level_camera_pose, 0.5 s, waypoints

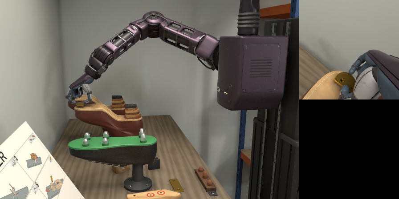R -262 247 1022, 0 100 -5, -99 0 -13, 16, tips 14 18 91, 14 57 92, 5 37 54, -8 35 48, -18 34 44. Base. Camera 456, 0 22 98, 100 1 0
R434562506500600495401500487016t500500500i500500500m500500500r500500500l500500500 B500500500

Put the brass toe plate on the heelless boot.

R434563506500600495401500487001t500503498i501494498r500499501
